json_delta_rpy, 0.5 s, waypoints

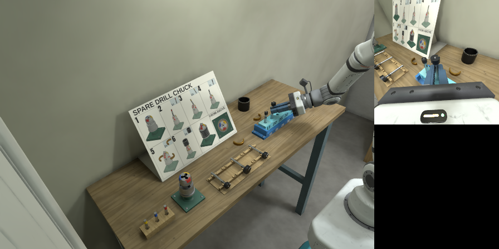R 537 -88 1002, 71 60 -37, 65 -76 0, 9. Base. Camera 2 753 1690, 65 -45 -61, -63 -77 -9

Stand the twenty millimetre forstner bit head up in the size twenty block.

{"arm": {"position": {"x": 0.7, "y": 0.1, "z": -25.5}, "rotation": {"roll": 0.0, "pitch": 0.1, "yaw": 0.0}, "grip": 0.00}}
